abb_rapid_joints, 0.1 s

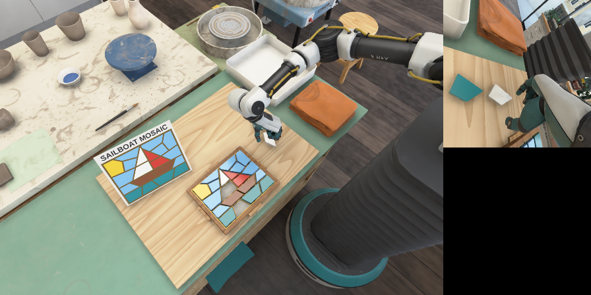R joints -14 70 90 102 -100 -149, 228 -484 64, 14 22 -97, -80 60 2, 36, tips 15 12 124, 15 82 126, 6 43 74, -10 40 66, -21 39 60. Torso joints 460. Base. Camera 701 -212 924, -32 -37 -87, -74 68 -1
MoveAbsJ [-14.1,69.7,89.8,102.4,-100.0,-149.2], vmax, fine, tool0;
g_MoveTo 35.8;
Set_thumb [15.0,11.7,124.2];
Set_index [15.0,81.6,125.6];
Set_middle [6.5,43.4,74.4];
Set_ring [-9.6,40.3,65.7];
Set_little [-21.0,38.7,59.9];
Set_torso [460.2];
Set_base [0.0,0.0,0.0];

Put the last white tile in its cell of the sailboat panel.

MoveAbsJ [-19.9,74.0,90.0,105.1,-97.9,-158.2], vmax, fine, tool0;
g_MoveTo 35.7;
Set_thumb [14.9,11.3,124.1];
Set_index [14.8,82.4,125.6];
Set_middle [6.4,43.5,74.5];
Set_ring [-9.7,40.3,65.8];
Set_little [-21.6,38.8,59.3];
Set_base [-0.1,0.0,0.0];
